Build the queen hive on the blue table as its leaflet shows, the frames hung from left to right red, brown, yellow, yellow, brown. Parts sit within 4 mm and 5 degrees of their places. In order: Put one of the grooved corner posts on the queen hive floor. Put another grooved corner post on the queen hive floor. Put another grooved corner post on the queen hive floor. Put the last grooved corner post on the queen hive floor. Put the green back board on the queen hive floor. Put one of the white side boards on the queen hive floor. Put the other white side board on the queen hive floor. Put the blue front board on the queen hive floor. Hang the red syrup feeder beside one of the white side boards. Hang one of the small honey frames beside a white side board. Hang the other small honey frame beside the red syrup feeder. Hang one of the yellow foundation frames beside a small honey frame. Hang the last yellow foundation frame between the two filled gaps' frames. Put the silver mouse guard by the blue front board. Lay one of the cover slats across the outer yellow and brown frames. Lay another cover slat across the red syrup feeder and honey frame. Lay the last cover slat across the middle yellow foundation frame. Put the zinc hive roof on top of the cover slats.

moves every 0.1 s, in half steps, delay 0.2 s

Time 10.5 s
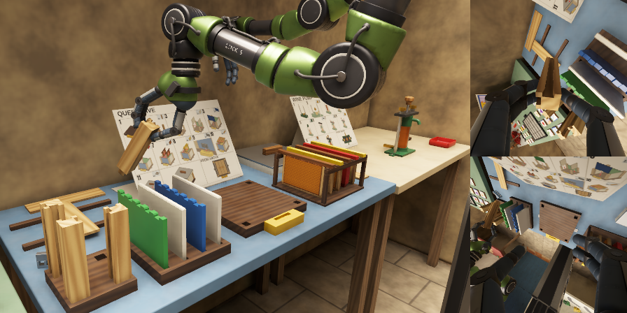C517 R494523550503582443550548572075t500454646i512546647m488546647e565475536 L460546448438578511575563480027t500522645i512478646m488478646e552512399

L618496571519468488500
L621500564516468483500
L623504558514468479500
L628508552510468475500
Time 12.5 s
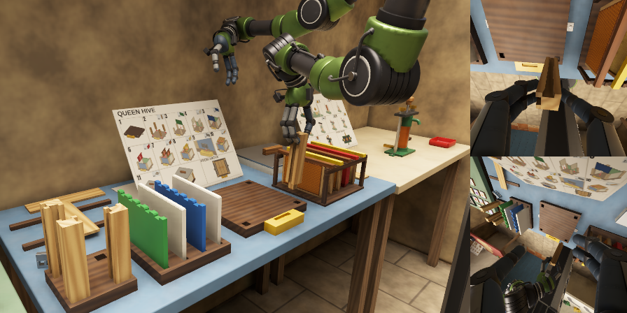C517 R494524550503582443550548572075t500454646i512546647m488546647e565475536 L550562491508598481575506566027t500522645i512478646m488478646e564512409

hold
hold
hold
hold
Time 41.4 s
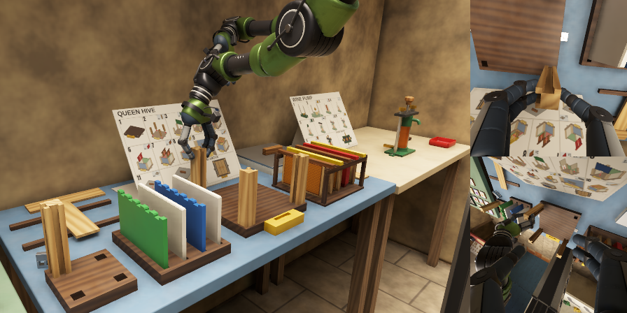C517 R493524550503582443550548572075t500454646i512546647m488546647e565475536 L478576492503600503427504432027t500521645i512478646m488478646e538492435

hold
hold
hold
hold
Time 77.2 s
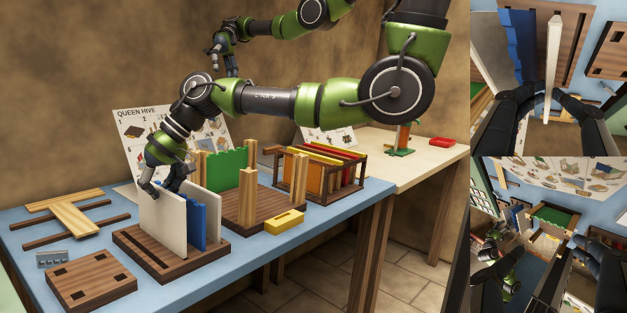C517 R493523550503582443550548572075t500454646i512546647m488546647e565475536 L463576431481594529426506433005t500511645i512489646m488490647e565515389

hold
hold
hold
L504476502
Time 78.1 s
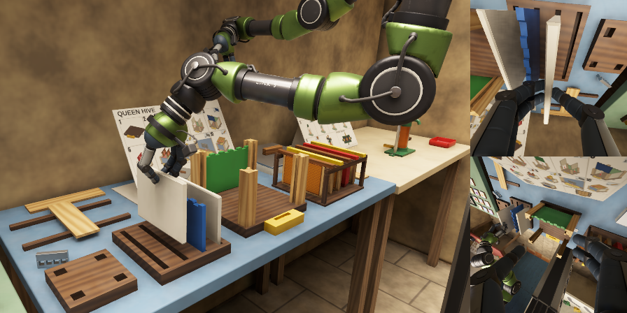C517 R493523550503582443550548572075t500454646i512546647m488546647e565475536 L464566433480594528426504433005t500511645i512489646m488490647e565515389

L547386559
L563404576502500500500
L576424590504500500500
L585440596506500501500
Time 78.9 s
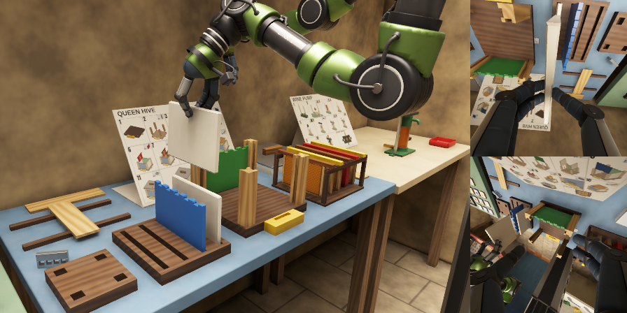C517 R493523550503582443550548572075t500454646i512546647m488546647e565475536 L483536457478593529426503433005t500511645i512489646m488490647e565515395

L560516562508502501500
L539528538506502501500
L519526514
L508514503
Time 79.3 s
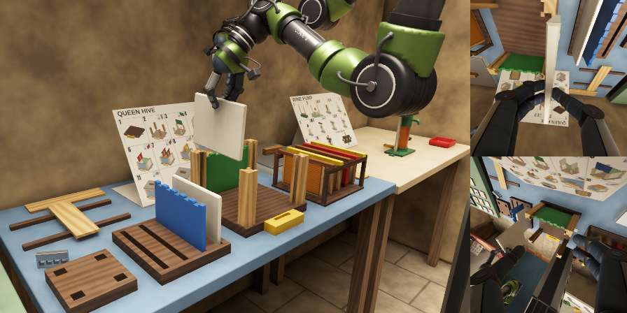C517 R494524550503582443550548572075t500454646i512546647m488546647e565475536 L495536471477591534425506434005t500511645i512489646m488490647e567515396

hold
hold
hold
L502500496502502498500
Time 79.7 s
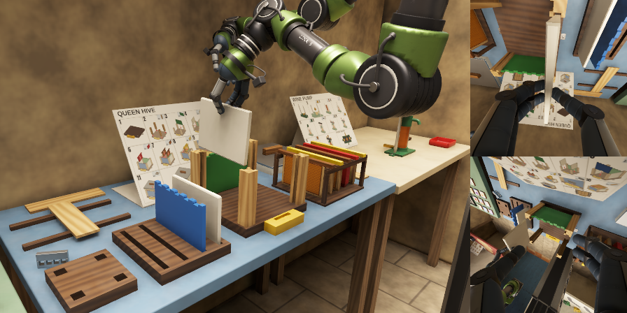C517 R493523550503582443550548572075t500454646i512546647m488546647e565475536 L497538472477591535425506434005t500511645i512489646m488490647e567515395

L502504496504502498500
L502510496
L502514496
L503516494
L505518492
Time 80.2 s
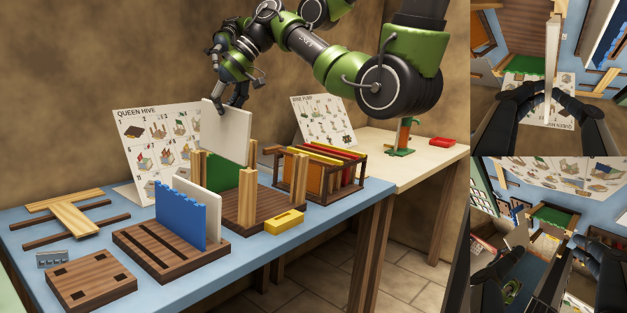C517 R494524550503582443550548572075t500454646i512546647m488546647e565475536 L497540472478591536424508435005t500511645i512489646m488490647e568515394

L505522492
L505526492
L503520494
L502512496
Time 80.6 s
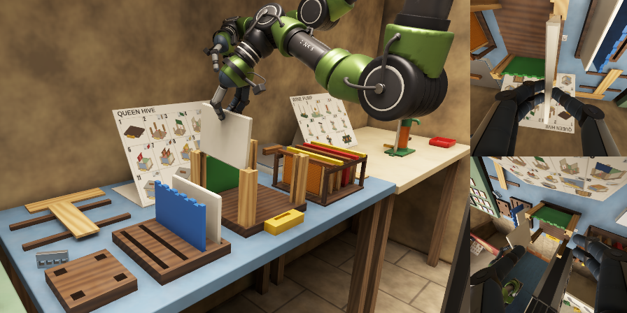C517 R493524550503582443550548572075t500454646i512546647m488546647e565475536 L497543472478591536424508435005t500511645i512489646m488490647e569515393

Lt500486494m500513494
hold
hold
L496518504496500496500
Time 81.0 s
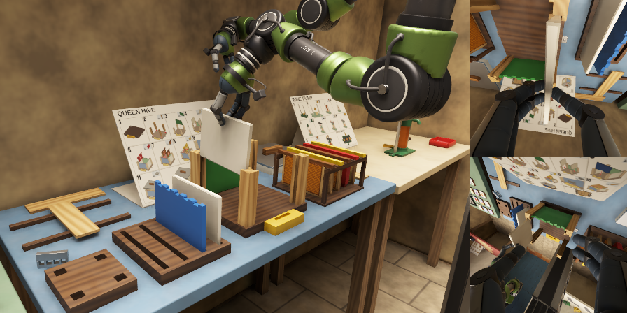C517 R493524550503582443550548572075t500454646i512546647m488546647e565475536 L498546471478591537424508435005t500511645i512489646m488490647e569515392

L489540509491500491500
L489572511491500491500
L491596509
L498612502496500498500
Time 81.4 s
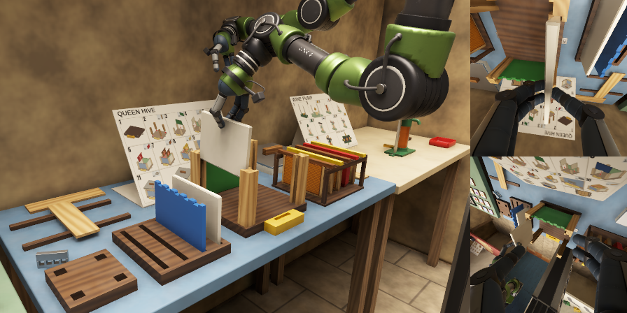C517 R494523550503582443550548572075t500454646i512546647m488546647e565475536 L497550472481592534424508435005t500511645i512489646m488490646e567515395

L500612498
L502596496
L502574496
L502552498
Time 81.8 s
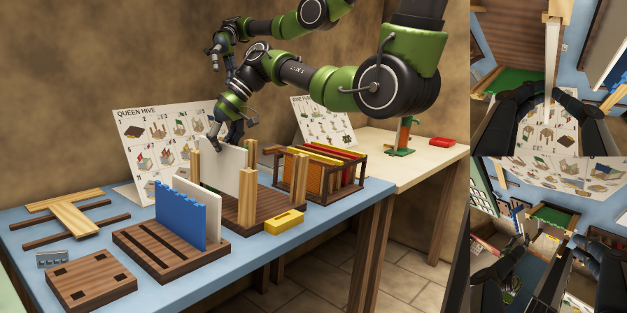C517 R493524550503582443550548572075t500454646i512546647m488546647e565475536 L496568473483593531425508435005t500511645i512489646m488490646e567515395

L502538498
hold
hold
L500502496
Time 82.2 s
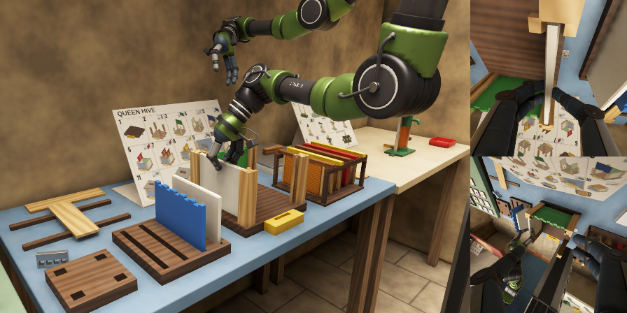C517 R493524550503582443550548572075t500454646i512546647m488546647e565475536 L496577473483593531425508435005t500511645i512489646m488490646e567515396

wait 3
Lt500493497i500506497m500507497
Lt500501500i500501500m500501500
Lt500502500i500498500m500499500
Lt500503500i500497500m500497500
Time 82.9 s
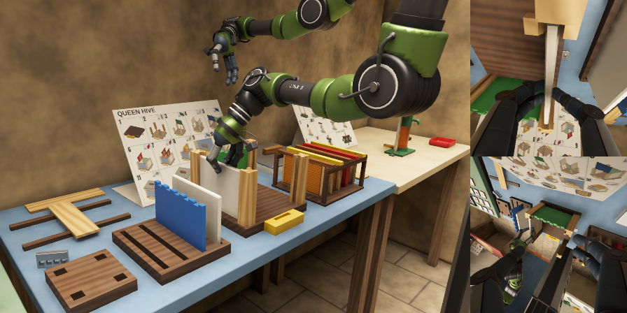C517 R494523550503582443550548572075t500454646i512546647m488546647e565475536 L496578473482593532425508435007t500513645i512489646m488489647e567515396

Lt500503500i500496500m500496500
Lt500504500i500495500m500494500
hold
Lm500497500
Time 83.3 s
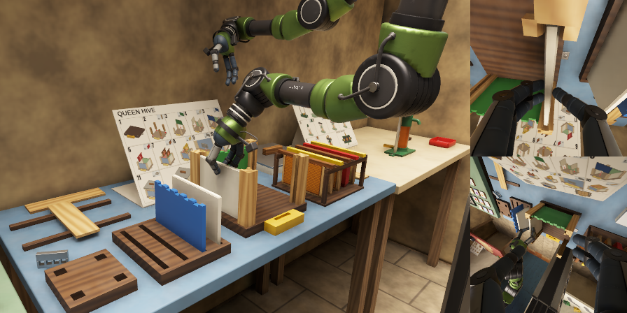C517 R493524550503582443550548572075t500454646i512546647m488546647e565475536 L496578473483593532425508435013t500516645i512485646m488486647e567515396

L502498498t500501500
Lt500501500
R499502486502502500500t500507500i500492500m500492500 L502488498
R493512469506502499500t500511500i500489500m500489500 L500468498
R487528443510504497500t500511500i500488500m500488500 L502444496502500500500t500509500i500491500m500491500
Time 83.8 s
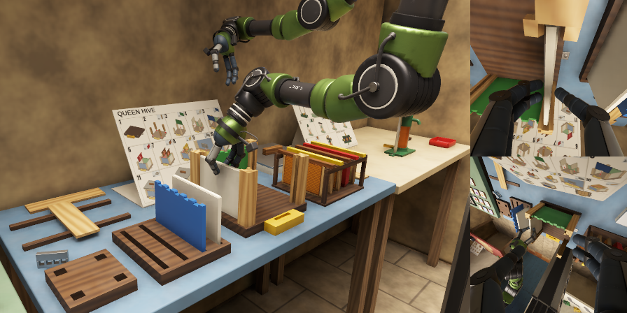C517 R493524550503582443550548572073t500454646i512545647m488545647e565475536 L496578473483593531425508435019t500518645i512483646m488483647e567515395

R480542414515504495500t500512500i500488500m500488500 L507424493504500500500t500517500i500483500m500483500
R478552391518506496500t500512500i500488500m500488500 L524418476510500499500t500524500i500476500m500476500
R475556377520508496500t500513500i500487500m500487500 L546422458518500498500t500521500i500478500m500478500
R478556371522510496500t500513499i500487499m500487499 L568430438526498496500
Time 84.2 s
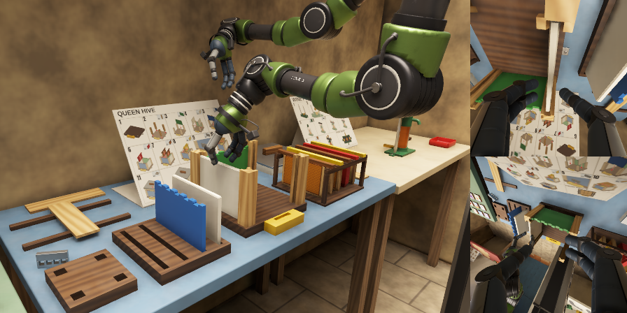C517 R490530538503586449552542574044t500469646i512530647m488530647e567485527 L497567472482593533425509435047t500533645i512469647m488469647e569515393

R480556370522510496500t500509497i500493498m500493498 L583436428530498497500
R482556370522510496500t500504500i500497500m500497500 L590438422532498497500
R484556370522510496500t500506498i500495499m500495499 L592440420532498497500i500499500
R484554370522510498500t500515494i500488496m500488496 L592442422530498497500
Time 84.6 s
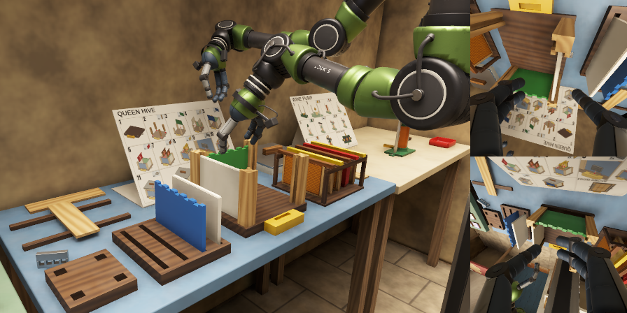C517 R486540517504592461558530576021t500481644i512519646m488519646e571496511 L509556462483586548426521436074t500546645i512455647m488455647e580515376

R486554370522510498500t500502500i500498500m500498500 L587444426528498497500
R488554370522510498500t500507498i500494498m500494498 L576452435524498496500
R490554370522510498500t500491504i500505503m500505503 L561460450520498498500
R492554371524510498500i500504502m500504502 L541474468
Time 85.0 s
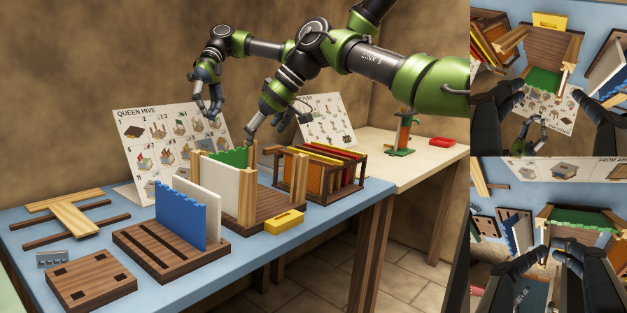C517 R483549496504596473562519576008t500488643i512513645m488513645e575502499 L523546450484578561427532440075t500546645i512455647m488455647e594509356

R494554369524510498500 L522484484506500499500
R494554369524510498500
R496554369522510498500
R500554373522510498500
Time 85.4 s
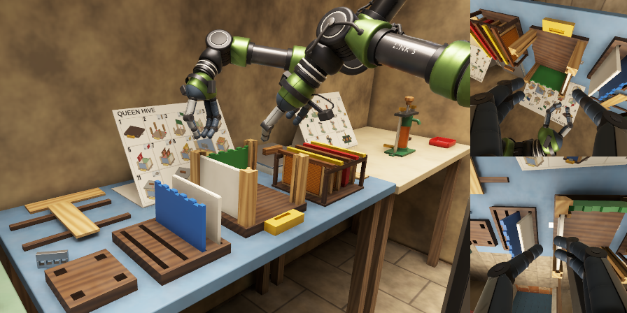C517 R482559474505599487567507574018t500482645i512517647m488517647e577504488 L528543445485574565428536441075t500546645i512455647m488455647e599505349

R502554378522512498500
R502550394522510500500
R504540416518508502500 L504500500
R503528444512506501500
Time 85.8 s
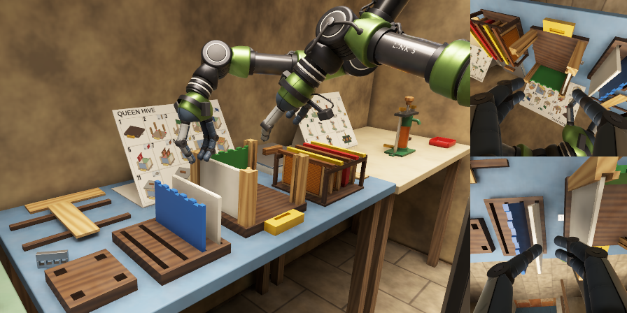C517 R481568454506600500571496570019t500481645i512517647m488517647e576503478 L528543446485574565428537442075t500546645i512455647m488455647e599505349

hold
hold
hold
hold
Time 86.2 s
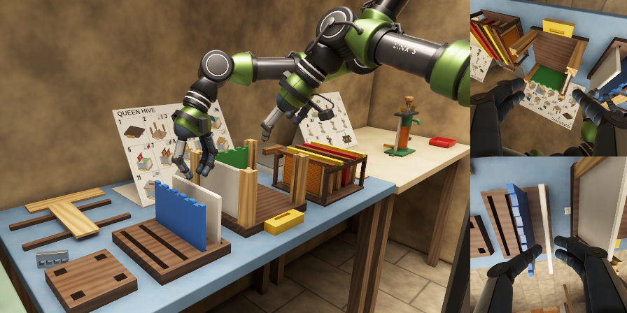C517 R481572447506600505573492568019t500481645i512517647m488517647e575502474 L528543445485574565428537442075t500546645i512455647m488455647e599505349

hold
hold
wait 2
R502498504
L504500502
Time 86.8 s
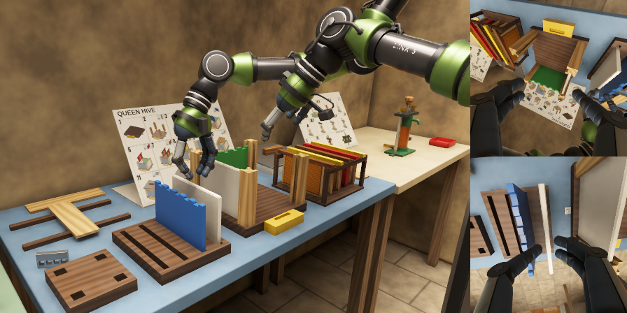C517 R481572447506600505573492568019t500481645i512517647m488517647e575502474 L528543445485574565428537442075t500546645i512455647m488455647e599505349

hold
hold
hold
R500504502
R498506504500498502500
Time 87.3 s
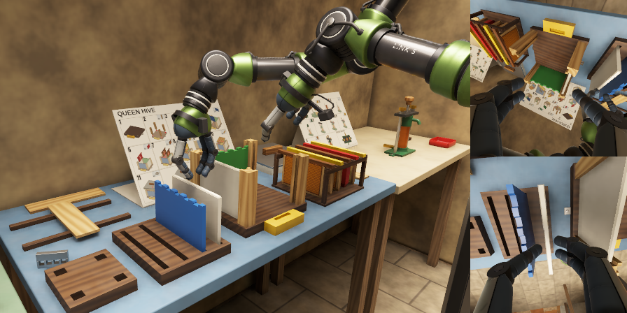C517 R481572448506600505573492568019t500481645i512517647m488517647e575502474 L528543446485574565428537442075t500546645i512455647m488455647e599505349

R498508504
R500510502
R502522502
R504538500
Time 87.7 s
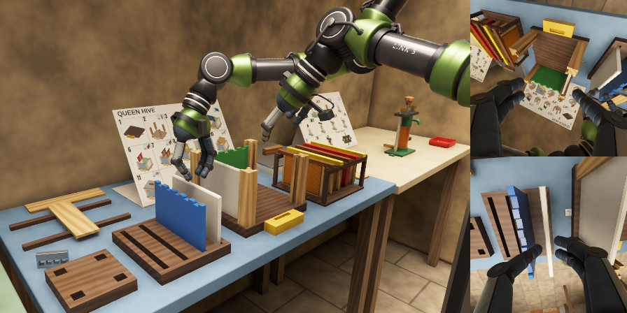C517 R480573448505600505573493568019t500481645i512517647m488517647e574502474 L528543446485574565428537442075t500546645i512455647m488455647e599505349

R504548500
R502546500
R502532502
hold
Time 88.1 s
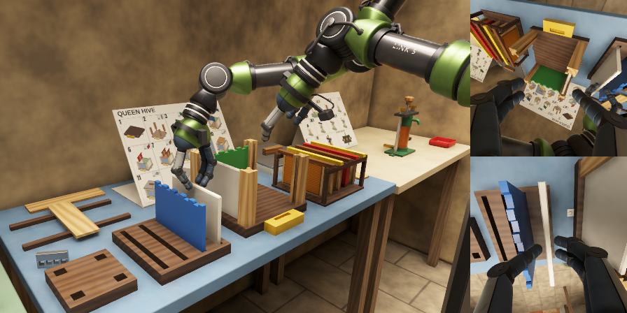C517 R481580448505600505573493568019t500481645i512517647m488517647e572501474 L528543446485574565428537442075t500546645i512455647m488455647e598505349

hold
Rt500504500i500496500m500496500
Rt500505500i500495500m500495500
R502498500i500495500m500495500
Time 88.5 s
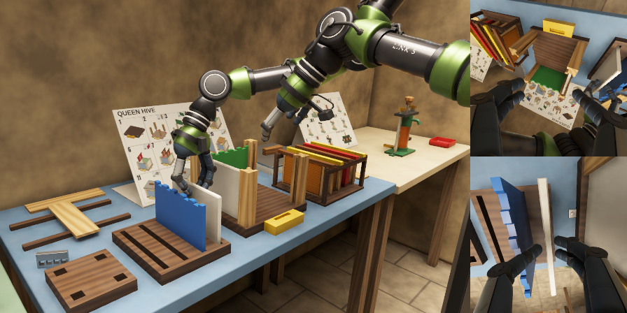C517 R481583448505600505573493568018t500482645i512517647m488517647e572501474 L528543446485574565428537442075t500546645i512455647m488455647e598505349

Rt500505500i500495500m500495500
Rt500505500i500495500m500495500
Rt500501500i500494500m500494500
Rt500503498i500497498m500497498
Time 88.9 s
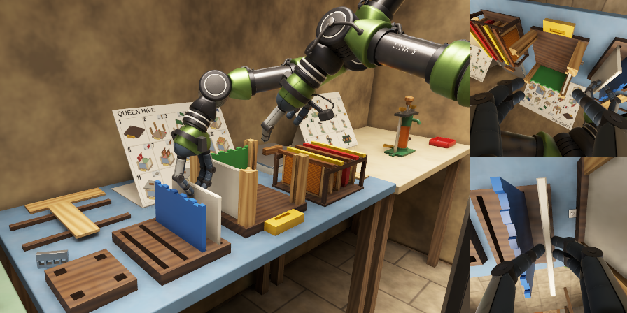C517 R480583448505600505573493568007t500487646i512511647m488511647e572500474 L528543446485574565428537442075t500546645i512455647m488455647e599505349

Rt500509495i500493496m500493496
Rt500516492i500490495m500490495
Rt500516492i500489495m500489495
R502494500t500515493
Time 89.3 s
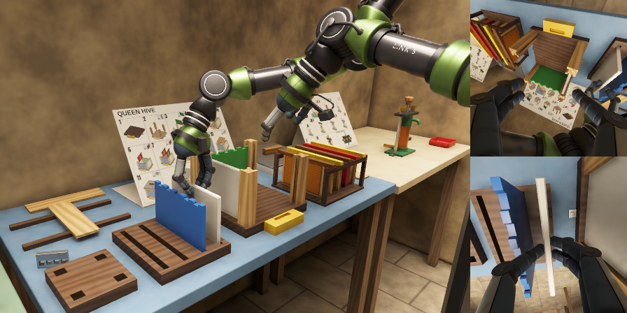C517 R481583448505600505573493568005t500488645i512510646m488510646e572500474 L528543446485574565428537442075t500546645i512455647m488455647e599505349

R502478500
R502460500t500514494
R502450500
R504450500
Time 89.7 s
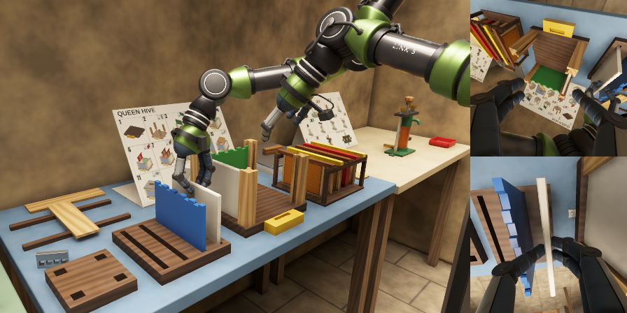C517 R480580448505600505573493568005t500488644i512510646m488510646e573501474 L528543446485574565428537442075t500546645i512455647m488455647e599505349

R504464500
hold
hold
hold
